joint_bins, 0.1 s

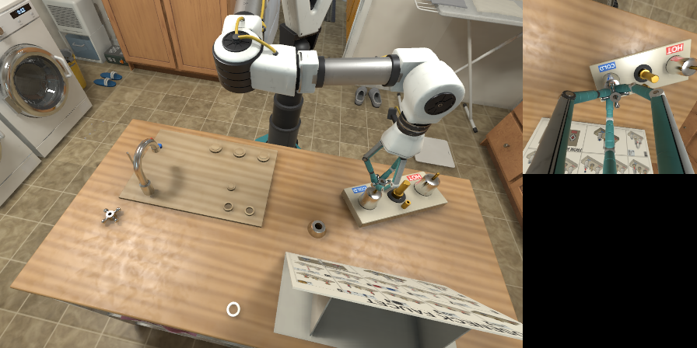R joints 75 43 -76 100 79 -91 27, 612 -192 134, 4 6 -100, 88 47 6, 12, tips 0 -4 198, 16 9 199, -13 7 198. Torso joints 427. Base. Camera 756 -696 698, -47 35 -81, 55 84 5

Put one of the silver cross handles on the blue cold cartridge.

127 128 128 128 127 129 128 0 128 128 128 128 128 128 128 128 128 128 128 128 128
